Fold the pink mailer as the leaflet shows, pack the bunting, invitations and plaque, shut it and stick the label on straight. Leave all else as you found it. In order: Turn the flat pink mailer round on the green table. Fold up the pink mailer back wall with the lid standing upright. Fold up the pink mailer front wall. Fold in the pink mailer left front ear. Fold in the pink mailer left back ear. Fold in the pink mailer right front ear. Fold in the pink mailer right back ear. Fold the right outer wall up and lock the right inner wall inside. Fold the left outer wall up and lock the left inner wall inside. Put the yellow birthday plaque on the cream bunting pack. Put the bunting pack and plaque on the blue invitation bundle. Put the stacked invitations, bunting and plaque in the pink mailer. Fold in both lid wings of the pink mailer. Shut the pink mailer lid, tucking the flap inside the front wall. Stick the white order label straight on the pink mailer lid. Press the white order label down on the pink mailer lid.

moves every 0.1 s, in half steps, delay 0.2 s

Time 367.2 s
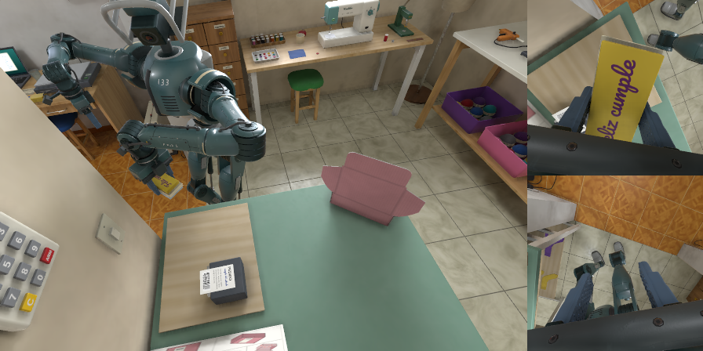C550 R318648450500600500434500575060e286599517 L407654377500600499557501582055e480604366

L495488524502506500500
hold
hold
hold
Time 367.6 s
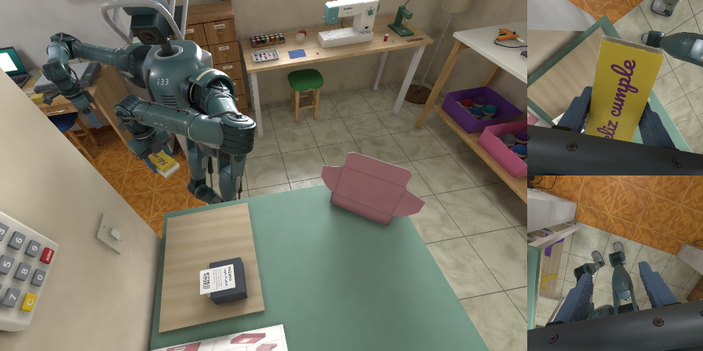C550 R318648450500600500434500575060e286599517 L405648387500600499563500578055e477600366

hold
B498501500
B494504499
B488508497
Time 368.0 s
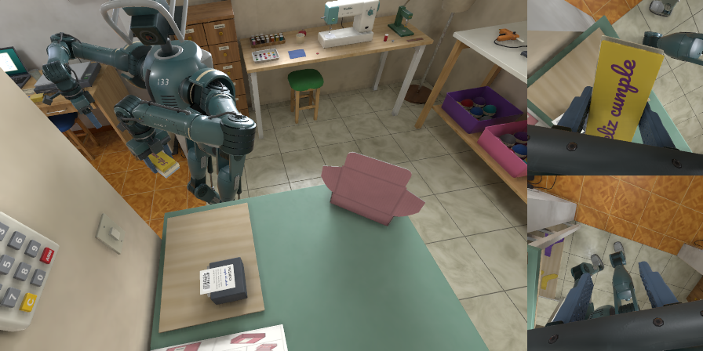C550 R319648450500600500434500575060e286599517 L405648387500600500563500578055e477600366

B481512496
B474516495
B468520493
B463523492
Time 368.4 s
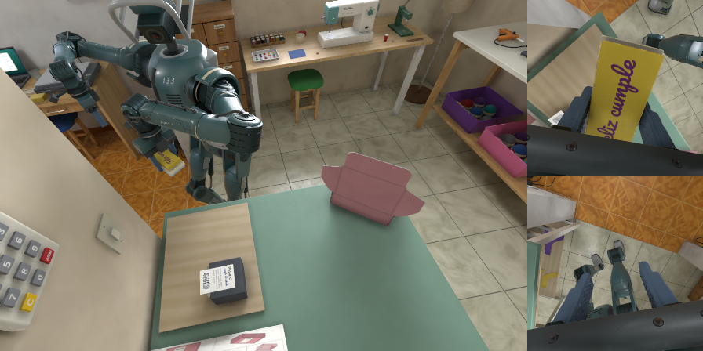C550 R326648453500600500435500576060e295599521 L412648390501600500564500577055e484600368

B458526491
B454530490
B450533489
B445535488
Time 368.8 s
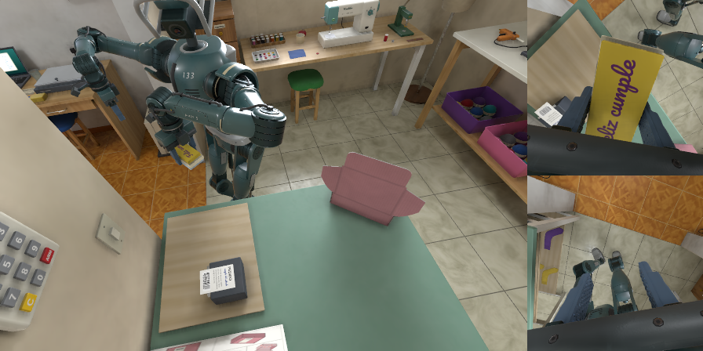C550 R342648461500600500437500577060e309599528 L427648396500600500565500576055e495600371

B442537487
B440538487
B439539487
B438540487
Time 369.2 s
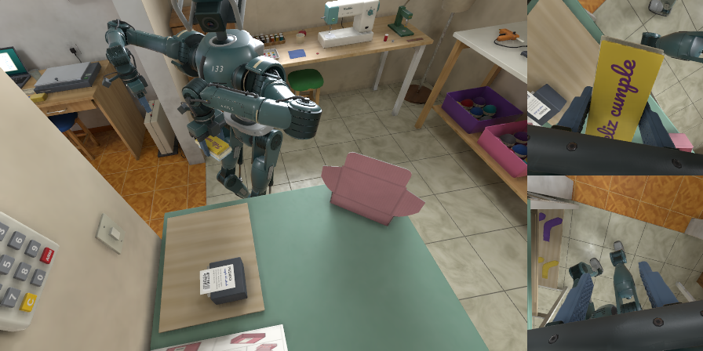C550 R371648474500600500440500580060e344599543 L453648405500600500568500573055e523600378

B437540486
B438540486
B438539487
B441538488
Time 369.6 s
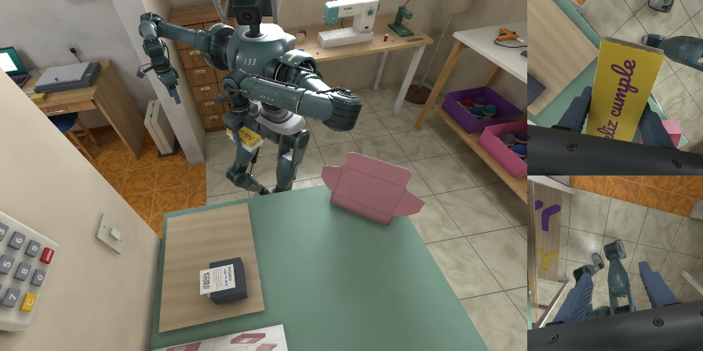C550 R401648485500600500443500582060e376599556 L480648413500600500571500570055e549600383

B443536488
B446535488
B450532489
B455529490
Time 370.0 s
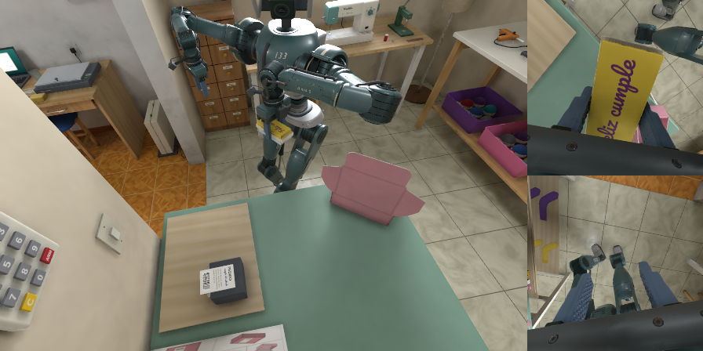C550 R428648494500600500446500584060e406599566 L505648419500600500574500568055e572600387

B459526491
B464523492
B470519494
B476515495
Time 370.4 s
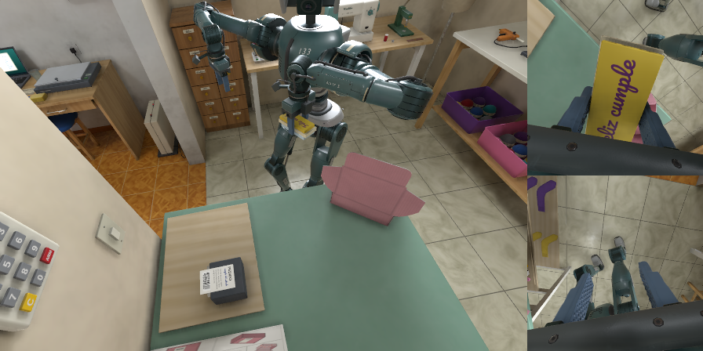C550 R449648500500600500448500586060e428599573 L523648424500600500575500566055e590600390

B482511496
B489507497
hold
hold
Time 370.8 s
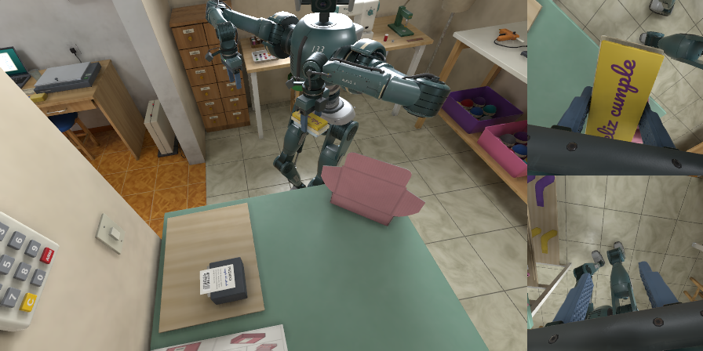C550 R457648503500600500449500586060e437599575 L531648425500600500576500565055e596600390

hold
hold
hold
B500500501
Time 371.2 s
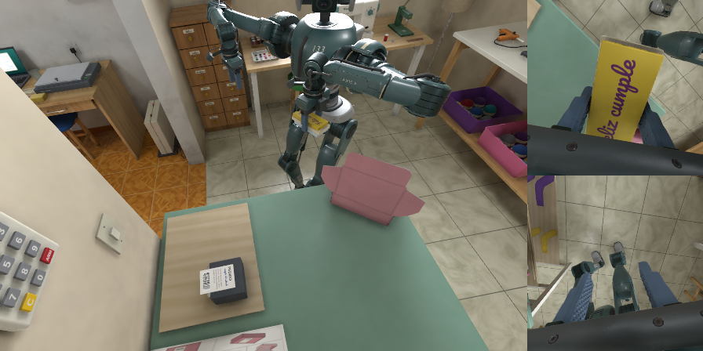C550 R457648503500600500450500586060e438599575 L531648425500600500576500565055e597600390

B497504507
B491510519
B484517534
B478523547
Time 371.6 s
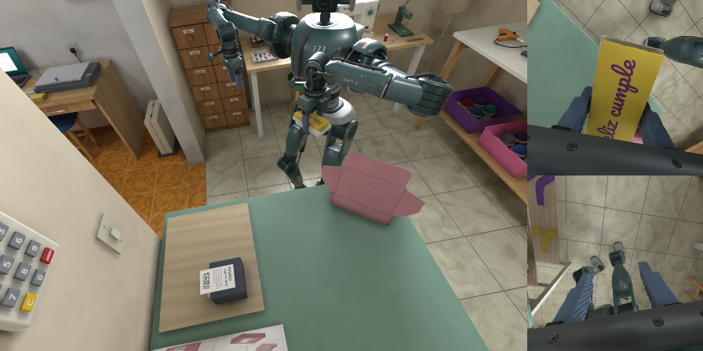C550 R458648501500600500448500586060e438599574 L533648425501600500575500566055e599600391

B474529556
B471532562
B469533566
B469532566
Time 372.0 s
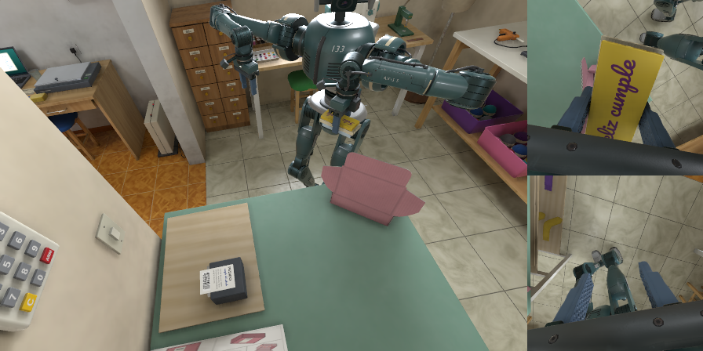C550 R475648486500600500437500578060e444599558 L560648421500600500565500576055e626600396

B471530563
B474527556
B479523546
B485517534
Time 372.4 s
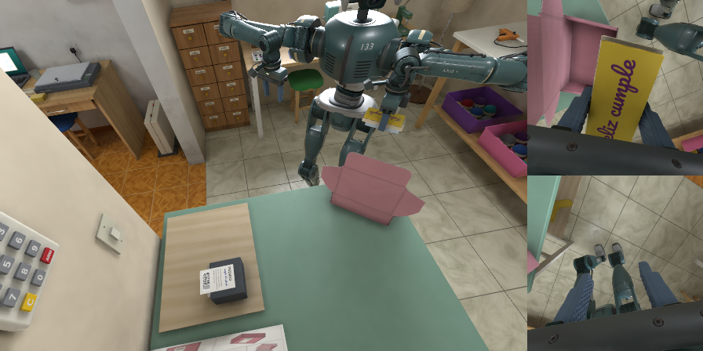C550 R504648469500600500422500563060e460599530 L600648423500600500548500588055e674600414

B491510520
hold
hold
hold
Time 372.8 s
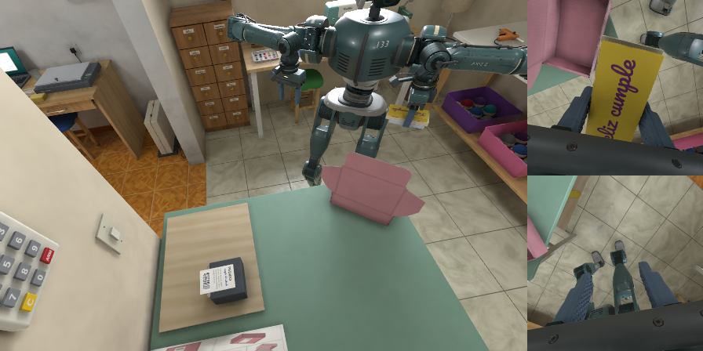C550 R514648465500600500418500557060e466599523 L614648425500600500542500591055e687600421

hold
hold
hold
hold
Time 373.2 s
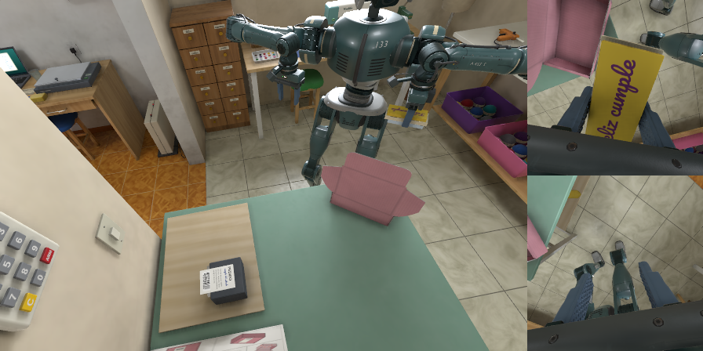C550 R513648465500600500418500557060e466599523 L613648425500600500542500591055e687600421

R512506481500516498484 L490516492496502501500
R525512459499532494500 L481532482495504503500
R530516447498538492500 L476540477493504504500
R530516447496540493500 L476540477493502504500
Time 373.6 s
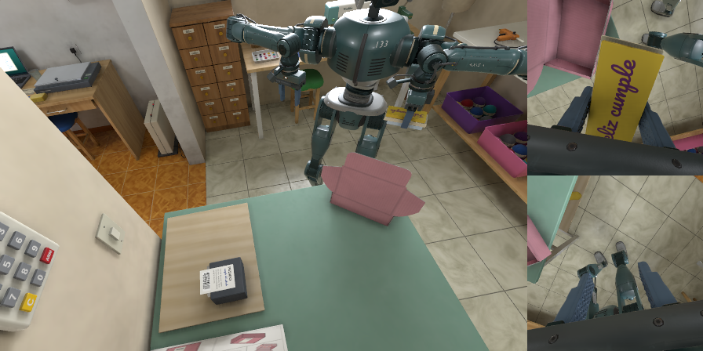C550 R515649463501600499423501563054e466599521 L611650424500600498543502590055e687600421

R529516450497540495500 L477540481493504504500
R529516450497538495500 L477538481493504506500
R531516449496538493500 L476540479493504506500
R531514449496540493500e517492459 L476540477493504504500
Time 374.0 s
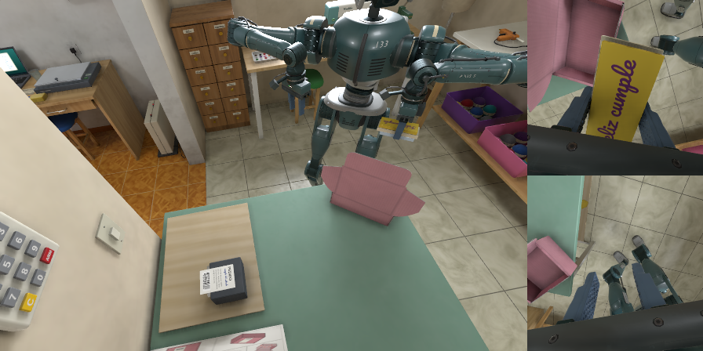C550 R521652452505600497444506582044e469598511 L607659420497600494546507589055e684603418

R529514450498540492500e517492461 L476538479493504504500
R528514448496538493500e521496458 L476538479493502504500
R529516450496538493500e519500460 L479540480493502504500
R529516450497538495500 L479540480493504504500
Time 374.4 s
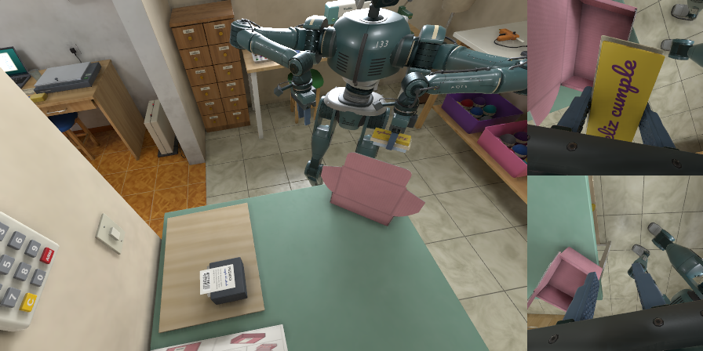C550 R528656439509599492473510596044e473597500 L601669415493599488548514587055e679607414

R529516450497540495500 L479540480493504504500
R529516450496540493500 L481542480495502503500
R528514448496538493500 L483542481497502503500e484512492
R528514448498538492500 L486542483497502503500
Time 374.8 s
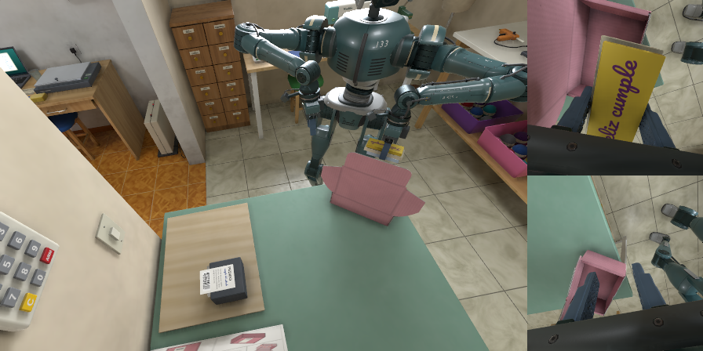C550 R534659428511599487502513599044e478597491 L597678411491598484549519585055e675610412

R528514448498538492500 L487544482
R528516448496540493500 L488544484
R528518446497540495500 L488544484
R528526446497536495500 L490544484
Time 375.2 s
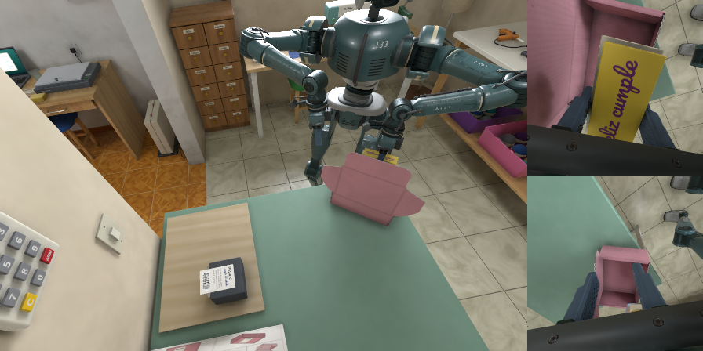C550 R540662419512598483526514596044e482598485 L594686407490598482549520585055e673613411

R526552444497528495500e537520456 L492546483
R522570445497518497500 L492542485
R512552464 L496526491
hold
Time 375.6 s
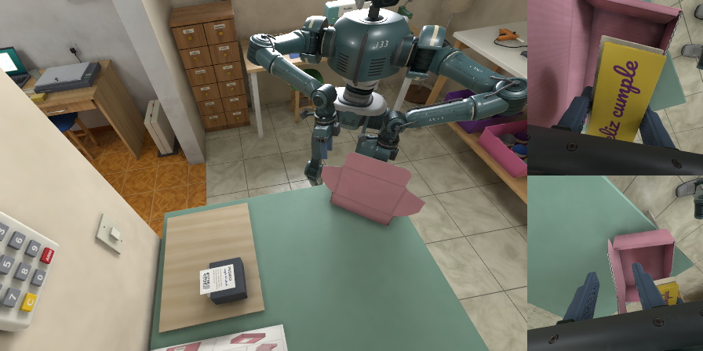C550 R546672406511597478549514586044e491602473 L592697404490598482549520585055e669618409

hold
hold
hold
hold
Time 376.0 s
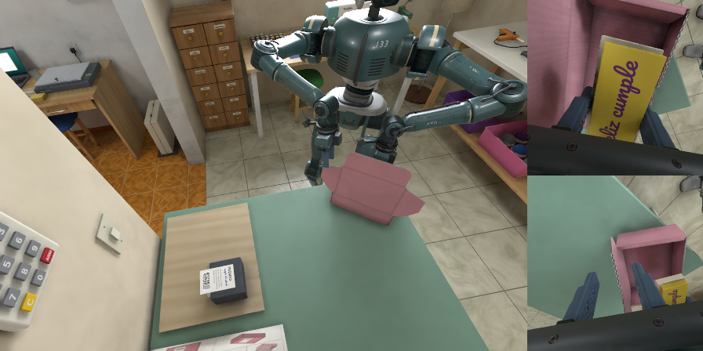C550 R546674404511597478550514586044e493604472 L592698404490598482549521584055e668619409

R500500500
L498498499
hold
hold
hold
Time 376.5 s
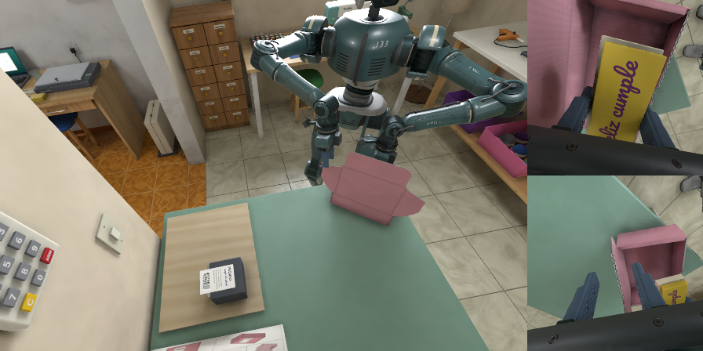C550 R546674404511597477550514586044e492604472 L592698403490598482549521584055e668619409

L500538498
L497578497
L497600497507500496500e465542492
L495596495515502492500
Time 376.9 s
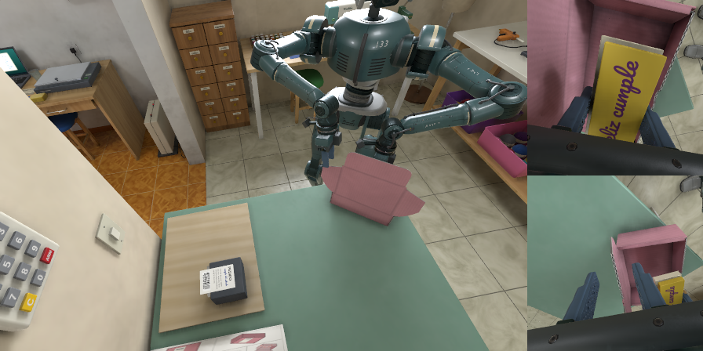C550 R546674404511597477550514586044e492604472 L591706403490598482549520585055e666623408

L497590497520500489500
L498580499520500489500
L500560498515500492500
L500538500505500497512
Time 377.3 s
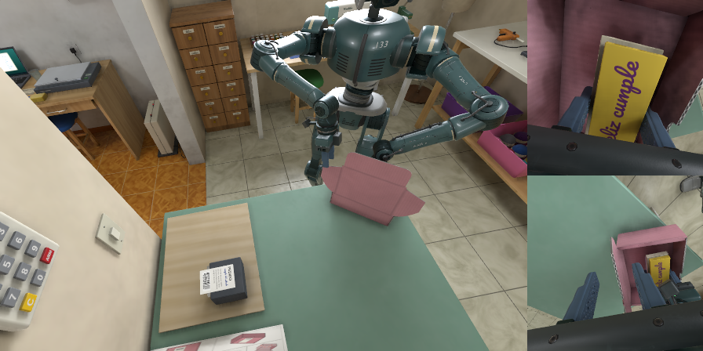C550 R546674404511597477550514586044e492604472 L591725403497600495551506586055e657632407

L500516500
hold
hold
L502494501
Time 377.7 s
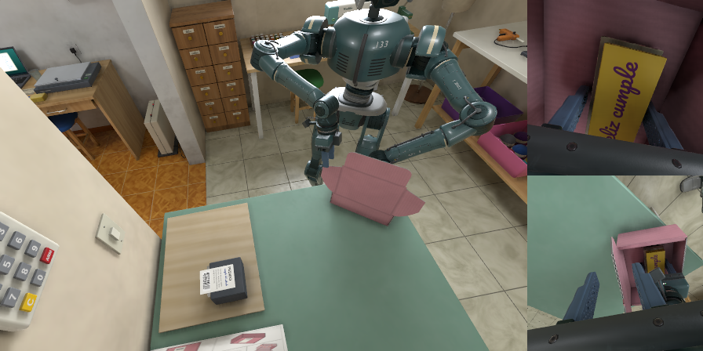C550 R546674404511597477550514586044e492604472 L591730402498600497551503586067e655634407

L502456501498500500500
L502414500495500503500e528450497
L508392498486500510500e548438503
L522396497479500513500
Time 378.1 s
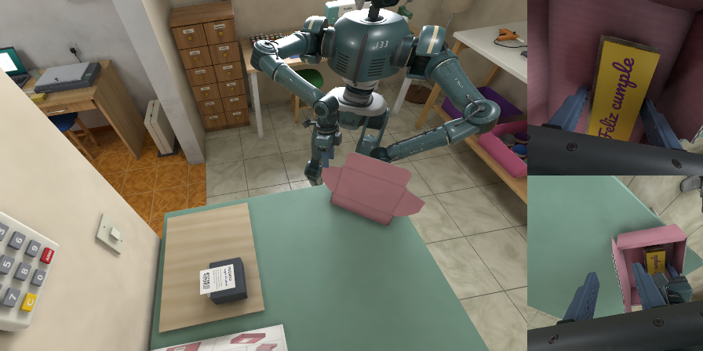C550 R546674404511597478550514586044e492604472 L591722402497600495551505586067e658630407

L543410483480500511500
L562426468487500507500
L576438457
L584446455
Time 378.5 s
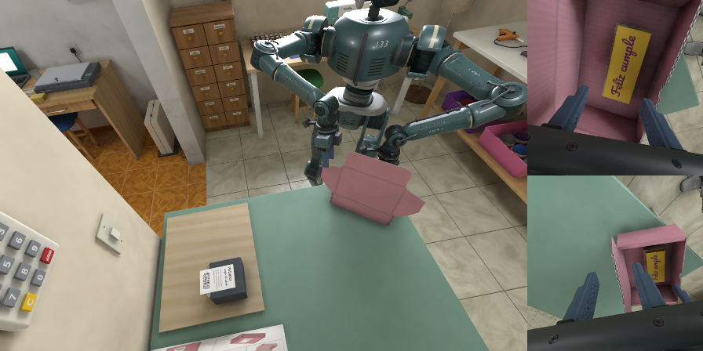C550 R546674404511597477550514586044e492604472 L597704400490598483550519585067e670621409

L585450452
L583450451500500500497
L574448447502500500500e549484540
L560444442504502501497e534484529
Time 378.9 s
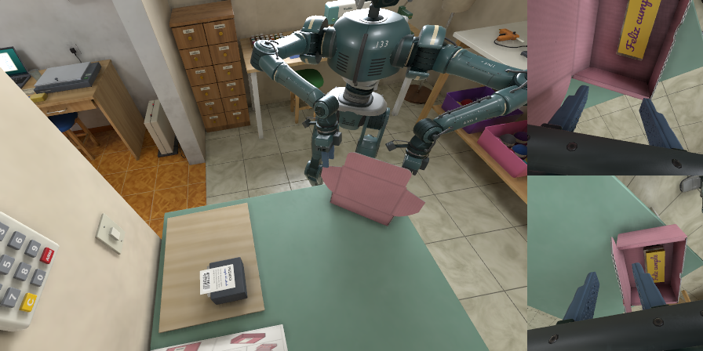C550 R546674404511597477550514586044e492604472 L617691389489598482550521584064e691616421

L529436433509502504500e503486503
L495438427514502507497e472480478
L460464427514502507500e440482455
L443490434509502504497
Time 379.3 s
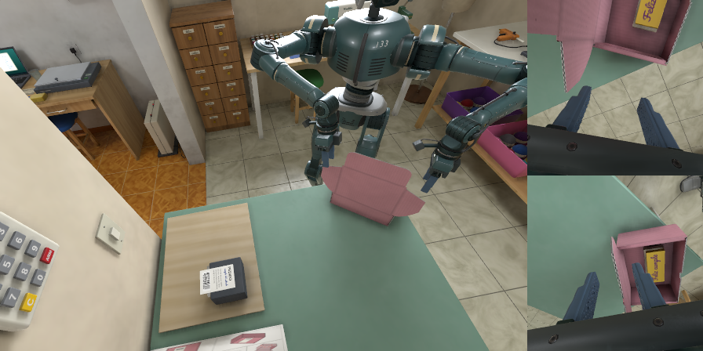C550 R546674404511597477550514586044e492604472 L624680377487598487550518585058e695614424

L457502459
L482502486500500502497
hold
L502500501498500500497
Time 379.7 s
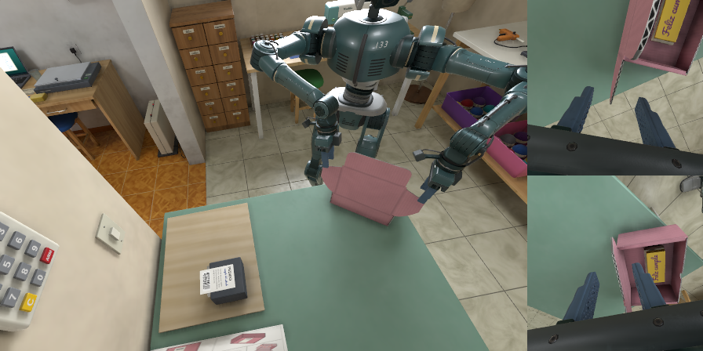C550 R546674404511597478550514586044e492604472 L615677366484598493550514585052e683612416

L500500500
L500500500500500500497
hold
R500504500 L500504500
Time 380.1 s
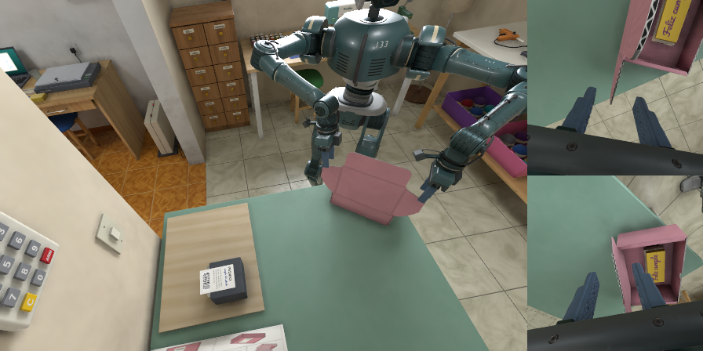C550 R546674404511597477550514586044e492604472 L615677366484598493550515585046e683612416

R498524499 L499524496500498500500
R495546495 L496544491500496500500
R493560496500502500500 L496556491500496500500
R493556496 L496552491500496500500
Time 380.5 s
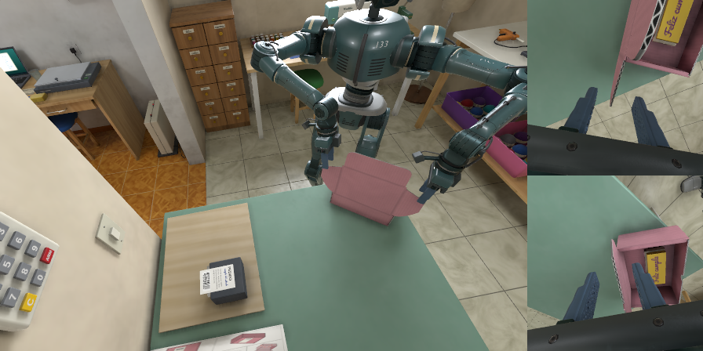C550 R546678404511597478550514586044e492605472 L615680365483598493550515586046e683612415

R495534497 L497532495
L500512498
R502500500
R502500501500500500460 L500500500500500500460
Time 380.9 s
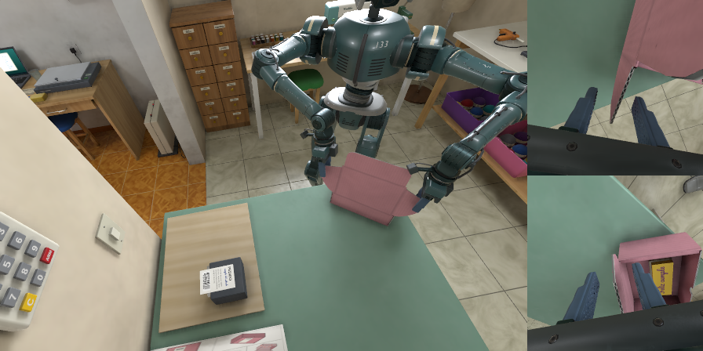C550 R544687403511597477550514585044e493611470 L614689364484598492548515587046e680616414

R500500500500500500460 L500500500500500500460
R500500500500500500460 L500500500500500500460
R500498500500500500465
hold
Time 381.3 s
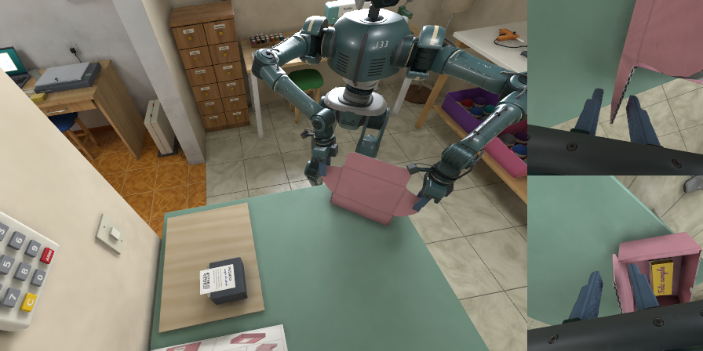C550 R545687403511597477550514585031e493611470 L615689364484598492548515587027e680616414

hold
hold
hold
R500500502500502498500 L500500500500496502500
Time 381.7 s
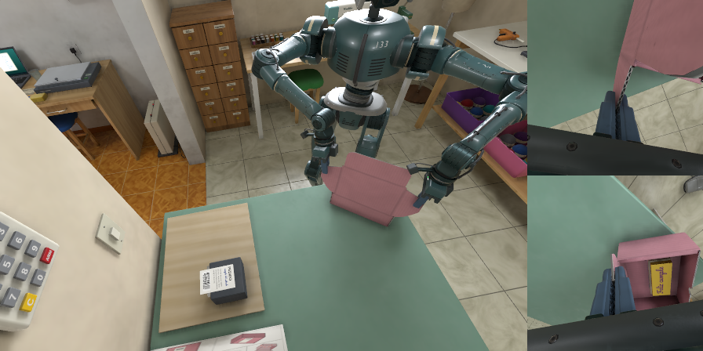C550 R545687403510597477550515585002e493611470 L615689364484598493548514587002e680616414

R503502505500516498500 L501500506501484504500
R509502510499530496500 L505502513502470508500e517492510
R512504514497538495500e502486501 L504502517504464509500e523494511
R512504516499540494500 L504502517504462509500
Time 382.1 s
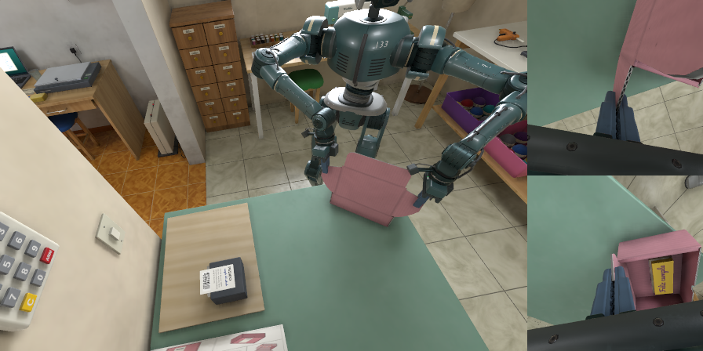C550 R546687404509596475559515579002e493610471 L615690365483598491537515592002e682616415

R514504513499540494500 L502502518505462511500
R514504513499540494500 L502502518503462512500
R515504513499540494500 L500502518503462514500
R515504511499540494500 L498502519503462514500
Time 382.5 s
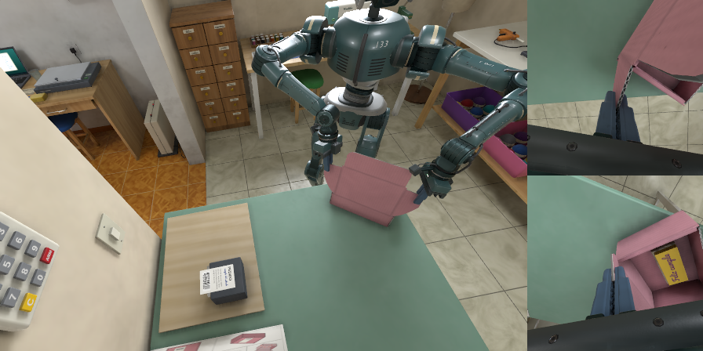C550 R548687407505595470577515562002e493607470 L616690368482598489514514598002e685616416

R515504511499542494500 L498502519501462514500
R516504508499542494500 L496502519501462514500
R516506508499540494500 L496502517499462515500
R516506508499540494500 L494502518499462515500
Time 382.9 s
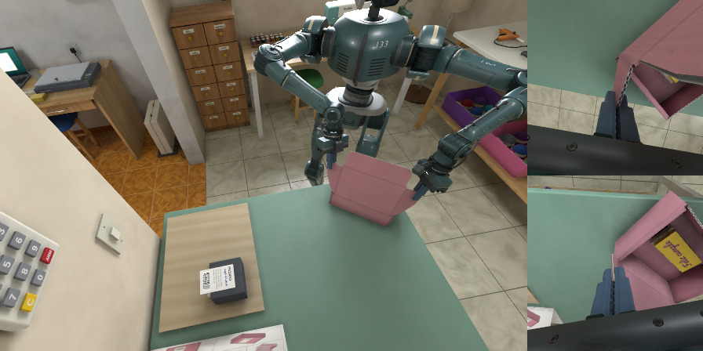C550 R552688409499594465593513533002e496606468 L616691373480597484482513598002e689617419

R518506508499540494500 L494502516500462516500e515496513
R518506506499542494500 L494502516500462516500e515500511
R517506504499542494500 L494502516497462515500e517504512
R517506502499540494500 L494502516497462515500
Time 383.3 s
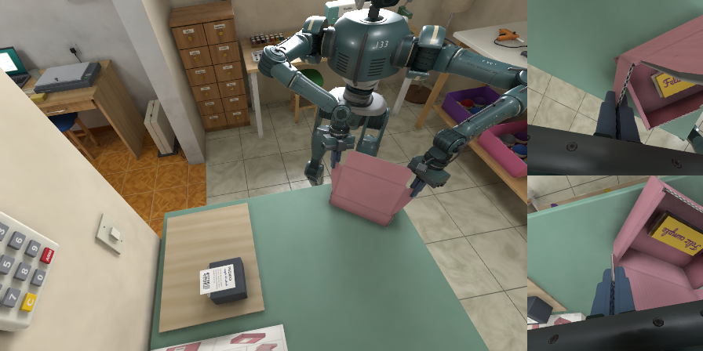C550 R556689410492592462599511506002e501607465 L615691377478595478455510589002e691617421

R517504502498540492500 L491504515497462515500
R517504502498540492500 L489502513497462515500
R518504500496540493500 L489502513497460515500
R518504498496540493500 L490502511495460514500
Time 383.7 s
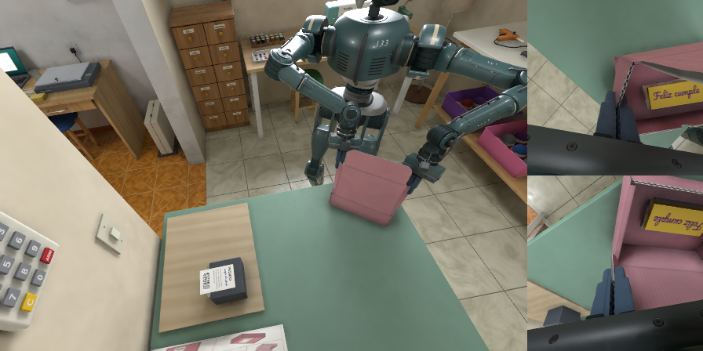C550 R559689410486591462598507481002e505608463 L613692380478594473435506576002e692618422

R518504498496540493500 L490502511495462514500
R516504498494538493500e528504489 L490504511493464514500
R515510503487534499500e534506488 L493510512486468518500e508510508
R516516508481526505500e536508487 L499518515479474522500
